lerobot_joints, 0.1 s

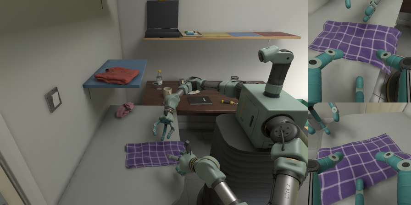R joints 77 48 -89 106 -83 35 -106, 530 -56 867, 23 81 -54, 81 -47 -36, 74, tips 0 -45 147, 38 22 147, -39 23 147. L joints 46 59 -57 132 -133 50 -73, 454 111 855, 45 -70 -55, -69 -66 28, 74, tips 0 45 146, 39 -22 146, -39 -23 146. Torso joints 265. Base. Camera 522 768 1543, 5 -88 -48, -100 -5 -2
{"right_j1.pos": 77.3, "right_j2.pos": 47.7, "right_j3.pos": -89.4, "right_j4.pos": 105.6, "right_j5.pos": -83.3, "right_j6.pos": 34.8, "right_j7.pos": -105.5, "right_grip.pos": 52, "right_thumb_x.pos": 0.0, "right_thumb_y.pos": -44.8, "right_thumb_z.pos": 146.6, "right_index_x.pos": 38.3, "right_index_y.pos": 22.2, "right_index_z.pos": 146.8, "right_middle_x.pos": -39.2, "right_middle_y.pos": 22.8, "right_middle_z.pos": 146.9, "left_j1.pos": 45.7, "left_j2.pos": 58.7, "left_j3.pos": -57.2, "left_j4.pos": 131.8, "left_j5.pos": -132.9, "left_j6.pos": 50.2, "left_j7.pos": -72.6, "left_grip.pos": 52, "left_thumb_x.pos": 0.0, "left_thumb_y.pos": 44.7, "left_thumb_z.pos": 146.3, "left_index_x.pos": 38.7, "left_index_y.pos": -22.4, "left_index_z.pos": 146.4, "left_middle_x.pos": -39.0, "left_middle_y.pos": -22.5, "left_middle_z.pos": 146.4, "t1.pos": 265.4, "forward.pos": 0.0, "left.pos": 0.0, "turn_left.pos": 0.0}

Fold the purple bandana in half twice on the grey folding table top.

{"right_j1.pos": 73.6, "right_j2.pos": 54.7, "right_j3.pos": -87.9, "right_j4.pos": 112.6, "right_j5.pos": -82.3, "right_j6.pos": 31.0, "right_j7.pos": -106.1, "right_grip.pos": 52, "right_thumb_x.pos": 0.0, "right_thumb_y.pos": -45.0, "right_thumb_z.pos": 146.6, "right_index_x.pos": 38.6, "right_index_y.pos": 22.4, "right_index_z.pos": 146.8, "right_middle_x.pos": -38.9, "right_middle_y.pos": 22.5, "right_middle_z.pos": 146.9, "left_j1.pos": 41.5, "left_j2.pos": 62.3, "left_j3.pos": -55.7, "left_j4.pos": 132.6, "left_j5.pos": -128.8, "left_j6.pos": 42.8, "left_j7.pos": -73.7, "left_grip.pos": 52, "left_thumb_x.pos": 0.0, "left_thumb_y.pos": 44.8, "left_thumb_z.pos": 146.3, "left_index_x.pos": 39.0, "left_index_y.pos": -22.6, "left_index_z.pos": 146.5, "left_middle_x.pos": -39.5, "left_middle_y.pos": -22.6, "left_middle_z.pos": 146.2, "t1.pos": 265.4, "forward.pos": 0.2, "left.pos": 0.0, "turn_left.pos": 0.0}
